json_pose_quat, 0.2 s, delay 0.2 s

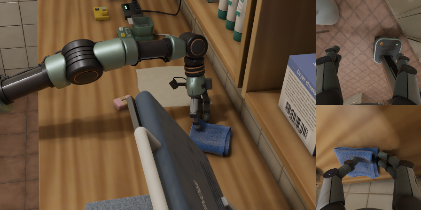R 480 -721 34, -15 -29 -95, 95 21 -22, 46, tips 0 -32 146, 12 31 147, -12 31 146. L 314 325 19, 0 0 -100, 0 -100 0, 126, tips 0 75 145, 12 -74 147, -12 -74 147. Camera -523 -1192 917, 68 42 -60, 55 -84 3
{"right": {"position": [0.480, -0.721, 0.034], "rotation": [0.030, 0.607, 0.778, -0.162], "gripper": 0.046, "thumb": [0.000, -0.032, 0.146], "index": [0.012, 0.031, 0.147], "middle": [-0.012, 0.031, 0.146]}, "left": {"position": [0.314, 0.325, 0.019], "rotation": [0.000, -1.000, 0.000, 0.001], "gripper": 0.126, "thumb": [0.000, 0.075, 0.145], "index": [0.012, -0.074, 0.147], "middle": [-0.012, -0.074, 0.147]}}

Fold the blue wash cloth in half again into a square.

{"right": {"position": [0.481, -0.721, 0.038], "gripper": 0.045, "index": [0.012, 0.031, 0.146]}, "left": {"position": [0.314, 0.326, 0.018], "rotation": [0.000, -1.000, 0.000, 0.000]}}
